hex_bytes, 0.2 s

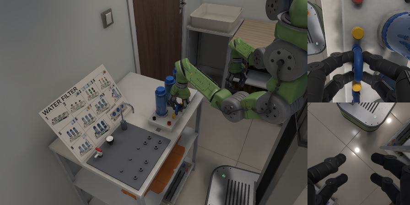R 470 916 1172, 7 97 -25, -97 0 -25, 38, tips 18 -27 147, 18 27 146, -18 27 147, -18 -27 147. L 82 840 913, -10 99 6, -86 -11 49, 7, tips 18 10 145, 18 -13 145, -18 -13 145, -18 10 145. Base. Camera 912, -4 66 75, 100 5 0

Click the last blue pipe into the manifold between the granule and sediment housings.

7FC803801800800800B2F8008008008008008008008008008008008008027EE7DF800800800FFF800800800800800800800800800800800800800800800
